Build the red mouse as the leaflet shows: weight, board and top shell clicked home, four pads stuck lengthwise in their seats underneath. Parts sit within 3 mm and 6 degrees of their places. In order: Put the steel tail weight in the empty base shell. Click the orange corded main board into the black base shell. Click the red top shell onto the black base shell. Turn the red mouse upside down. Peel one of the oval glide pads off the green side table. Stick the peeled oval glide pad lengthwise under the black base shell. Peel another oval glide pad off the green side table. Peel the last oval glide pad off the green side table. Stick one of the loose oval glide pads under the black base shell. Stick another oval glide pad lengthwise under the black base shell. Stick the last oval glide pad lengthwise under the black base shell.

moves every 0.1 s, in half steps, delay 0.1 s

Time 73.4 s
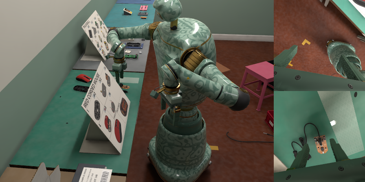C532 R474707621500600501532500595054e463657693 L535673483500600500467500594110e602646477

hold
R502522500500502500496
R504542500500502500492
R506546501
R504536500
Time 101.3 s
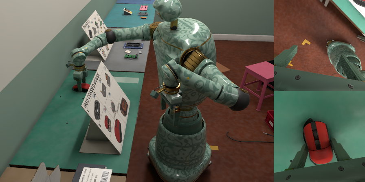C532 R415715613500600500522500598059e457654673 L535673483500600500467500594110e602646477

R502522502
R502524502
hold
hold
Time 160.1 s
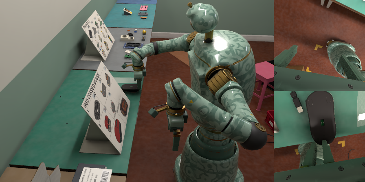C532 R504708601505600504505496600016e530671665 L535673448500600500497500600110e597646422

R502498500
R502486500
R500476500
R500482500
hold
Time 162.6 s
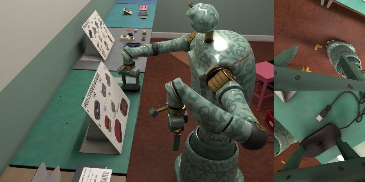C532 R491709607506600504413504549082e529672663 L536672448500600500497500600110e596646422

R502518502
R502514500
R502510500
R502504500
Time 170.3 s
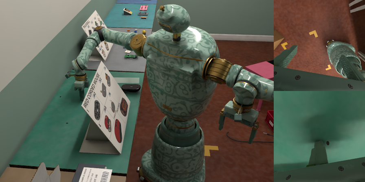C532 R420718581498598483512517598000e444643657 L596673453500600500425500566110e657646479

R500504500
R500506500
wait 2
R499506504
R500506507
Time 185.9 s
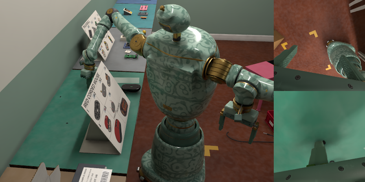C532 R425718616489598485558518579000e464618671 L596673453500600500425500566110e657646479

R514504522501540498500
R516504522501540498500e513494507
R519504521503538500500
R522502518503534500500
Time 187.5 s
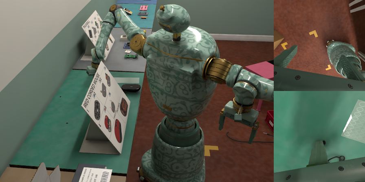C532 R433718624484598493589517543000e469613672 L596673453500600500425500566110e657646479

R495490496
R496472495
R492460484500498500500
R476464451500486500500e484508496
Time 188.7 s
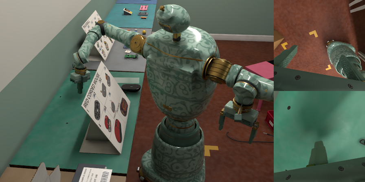C532 R416709584489599487565517575000e446638658 L596672453500600500425500566110e657646479

R483500387499468502500
R487498387499468502500
R487500387500468500500
R487500387499468502500
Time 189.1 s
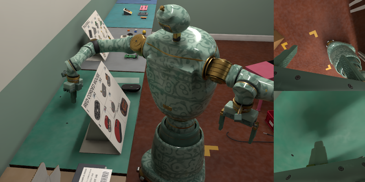C532 R412709560493599484544517588000e436660639 L596672453500600500425500566110e657646479

R487502387499468502500
R488504390499470502500
R489508396500470503500
R492518423500478503500
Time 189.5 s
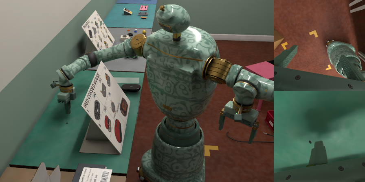C532 R410709538497599483524517596000e433669614 L596672453500600500425500566110e657646479

R494526454499490502500
R496520482
hold
R499500502499500502500
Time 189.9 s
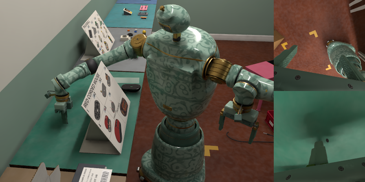C532 R409713523499599483511517598000e434671601 L596673453500600500425500566110e657646479

hold
hold
R504510498499498502500
R506522495500496500500
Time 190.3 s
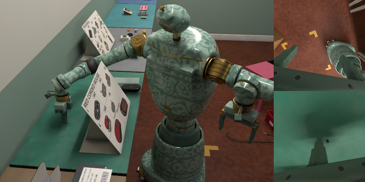C532 R409713523498598483510517598000e434672601 L596673453500600500425500566110e657646479

R506522495
R503516500
R502510501
hold
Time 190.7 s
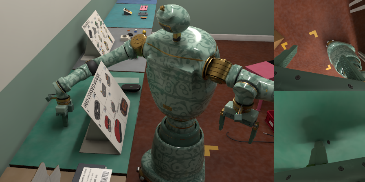C532 R410717522499598482509518598000e435673600 L596673453500600500425500566110e657646479

hold
R501508506
R501508508
R502506511
R502506514
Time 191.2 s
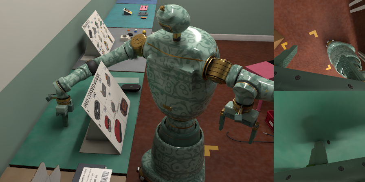C532 R410717522499598482509518598000e435673601 L596673453500600500425500566110e657646479

R502508514
R501508513
R501506513
R501506516
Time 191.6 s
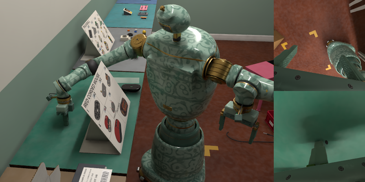C532 R410717523499598482509518598000e435674602 L596673453500600500425500566110e657646479

R501506516
R500508517
R502508518
R500508520
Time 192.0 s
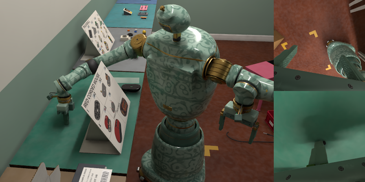C532 R410717526499598481509519598000e435674605 L596673453500600500425500566110e657646479

R502508521
R502506524
R502506524
R502506521502498501500
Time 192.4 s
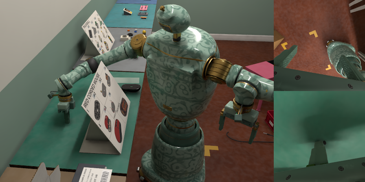C532 R410717529499598482509518598000e435673608 L596673453500600500425500566110e657646479

R501506516
hold
hold
R504488505
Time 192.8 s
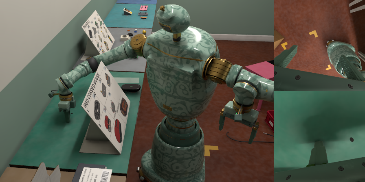C532 R411717530498598481508519598000e434673610 L596673453500600500425500566110e657646479

R508468506503500500500
R519458501
R527464497
R518480498
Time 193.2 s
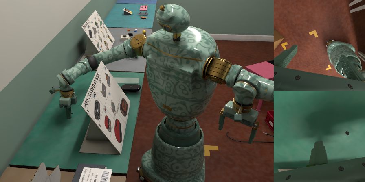C532 R414711531498598482508518598000e433671611 L596673453500600500425500566110e657646479

hold
R502500501
hold
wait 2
R496500512
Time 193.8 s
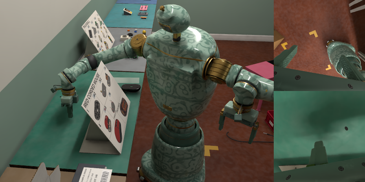C532 R415709531498598483508517598000e433670611 L596673453500600500425500566110e657646479

R493502527
R488506543
R487510552
R490514542
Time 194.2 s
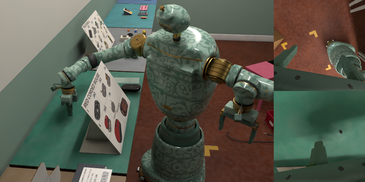C532 R413710536499598483508517598000e433669616 L596673453500600500425500566110e657646479

R493514527
R496508512
R499502504
hold
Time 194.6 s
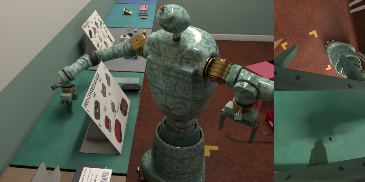C532 R412713542499598482508518598000e434669622 L596673453500600500425500566110e657646479

hold
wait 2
R500514500500504500500
R497526500500506500500
R499526502
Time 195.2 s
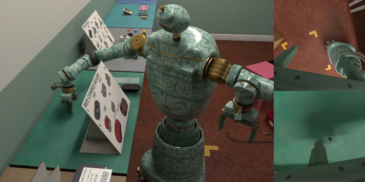C532 R412714542499598483510518598000e434669622 L596673453500600500425500566110e657646479

R502518501500502500500
hold
R500508500
hold
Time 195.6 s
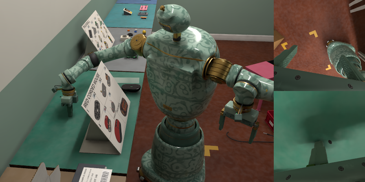C532 R411717542498598483512518598000e435671622 L596673453500600500425500566110e657646479

hold
R499508504
R501508508
R502508511
R502508511
R502508514
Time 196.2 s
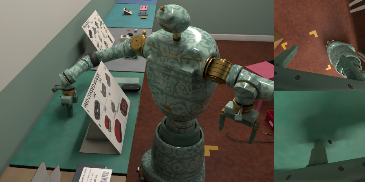C532 R411717542498598482512518598000e435671623 L596673453500600500425500566110e657646479

R503508517
R503508517
R501508516
R501508516
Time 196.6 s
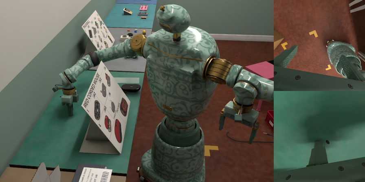C532 R412717544498598481512519597000e435670624 L596673453500600500425500566110e657646479

R503506517
R503506517
R502506514
R502508514
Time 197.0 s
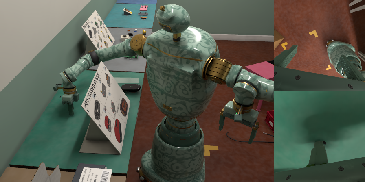C532 R412717546498598482512519598000e435670626 L596673453500600500425500566110e657646479

R502506518
R502508521
R502508521
R502506518
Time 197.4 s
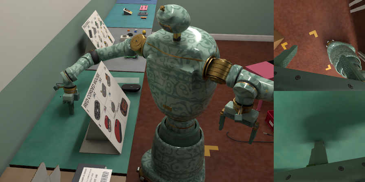C532 R412717548498598481512519597000e435669628 L596673453500600500425500566110e657646479

R502506518
R501506516
hold
hold
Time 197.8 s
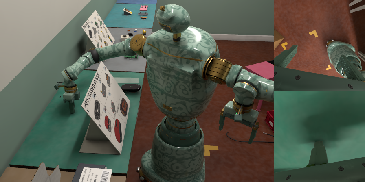C532 R412717550498598482512519598000e436668630 L596673453500600500425500566110e657646479

hold
R504488505
R509468504
R520458500
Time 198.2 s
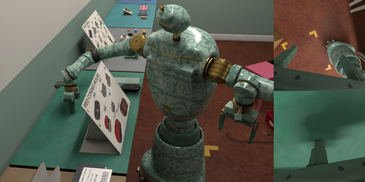C532 R412717551498598482512518598000e435668631 L596673453500600500425500566110e657646479

R527464497
R518480498
R507494500
R502500501500500500500
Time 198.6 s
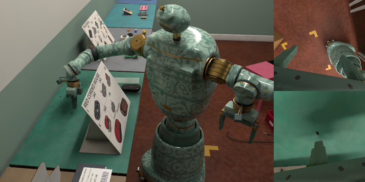C532 R417709551498598483512517598000e435665631 L596673453500600500425500566110e657646479

hold
R498500496
R486508485
R474520474
R473532476
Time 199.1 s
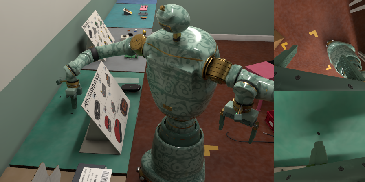C532 R416710549498598483512517598000e434666629 L596672453500600500425500566110e657646479

R482536484
R492530494
R498520499
R500516500
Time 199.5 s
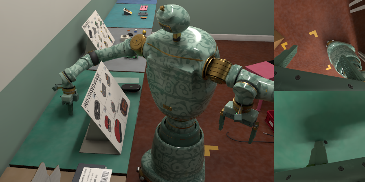C532 R411717545498599483512517598000e435670625 L596673453500600500425500566110e657646479

R500522500
R501522506
R501522508
R502522511
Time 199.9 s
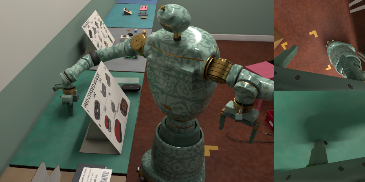C532 R411717545498598482512518598000e435670625 L597673453500600500425500566110e657646479

R504522515
R503522517
R504522518
R503522520
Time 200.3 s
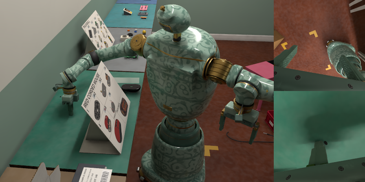C532 R411717545497598480512520597000e435670626 L597673453500600500425500566110e657646479

hold
R504522522
hold
R502522524
